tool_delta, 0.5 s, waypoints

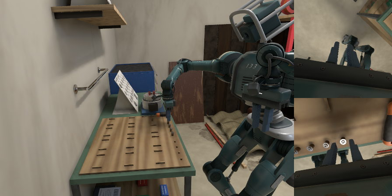R 110 484 1092, 1 100 0, -5 0 100, 32. L 329 270 519, 1 100 0, -45 1 90, 21. Base. Camera 536, -1 30 95, 100 5 0

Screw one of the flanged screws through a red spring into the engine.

R500500518 B500500500
